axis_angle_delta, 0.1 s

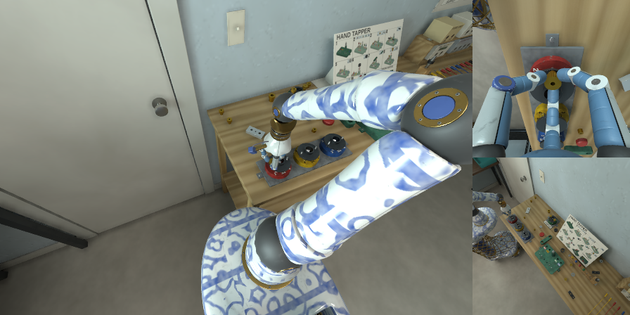R 330 -148 79, 1 -1 -100, 88 -48 1, 20, tips 0 -16 145, 17 8 146, -15 12 146. Base. Head -22 55. Camera 8 124 676, 53 -21 -82, -37 -93 0

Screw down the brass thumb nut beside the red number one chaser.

position: -0.1 0.1 0.0; rotation: 0.00 0.00 -1.00 30.0; gripper: 0.5; thumb: 0.0 0.6 -0.3; index: -1.4 -0.6 -0.7; middle: 1.2 -1.2 -0.8
base: 0.0 0.0 0.0
